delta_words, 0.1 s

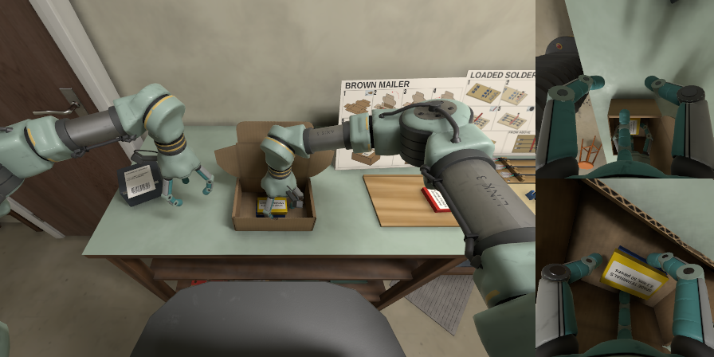R 30 577 396, 0 100 0, -100 0 1, 71, tips 0 -44 147, 38 22 147, -38 22 147. L -204 472 371, -1 100 0, -50 -1 87, 65, tips 0 40 147, 35 -20 147, -35 -20 147. Base. Head 0 49. Camera 1459, 0 75 66, 100 0 0

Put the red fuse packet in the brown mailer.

R right 3 up 49 tipaway 0 close 1i500500500m500500500 L right 0 open 1t500500500i500500500m500500500 B500500500
